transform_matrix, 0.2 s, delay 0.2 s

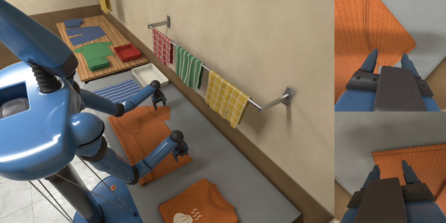R 524 -216 71, 17 0 -99, -99 4 -17, 64. L 651 259 68, 13 -1 -99, 99 -4 13, 68. Base. Camera 96 -756 1133, 38 61 -70, 85 -53 -1
right matrix: -0.039 -0.985 0.166 0.524 -0.999 0.039 -0.004 -0.216 -0.002 -0.166 -0.986 0.071; gripper: 0.064
left matrix: 0.040 0.991 0.129 0.651 0.999 -0.039 -0.007 0.259 -0.002 0.129 -0.992 0.068; gripper: 0.068
base: 0.000 0.000 0.000

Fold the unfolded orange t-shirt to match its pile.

right matrix: -0.039 -0.996 0.077 0.557 -0.999 0.039 -0.004 -0.225 0.001 -0.077 -0.997 0.040; gripper: 0.050
left matrix: 0.040 0.998 0.047 0.684 0.999 -0.040 0.001 0.257 0.003 0.047 -0.999 0.041; gripper: 0.050
